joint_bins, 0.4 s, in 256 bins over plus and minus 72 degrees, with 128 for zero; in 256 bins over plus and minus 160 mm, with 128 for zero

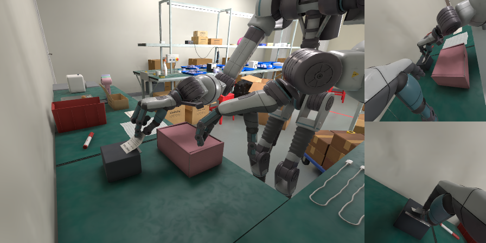R joints 39 11 -35 83 -23 -46 51, 856 -35 121, 53 -2 -85, 85 -2 53, 0, tips 21 48 153, 25 66 155, 8 54 88. L joints 53 55 -56 101 69 -43 -11, 690 218 157, 11 -8 -99, -68 72 -14, 117, tips 21 11 153, 30 -127 154, 5 -127 155. Torso joints 548. Camera 1019 537 402, -47 -80 -38, -87 50 1

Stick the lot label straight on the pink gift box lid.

124 129 129 146 129 116 125 0 128 128 128 128 128 128 128 128 128 128 128 128 128 128 128 128 251 128 128 128 128 128 128 128 128 128 128
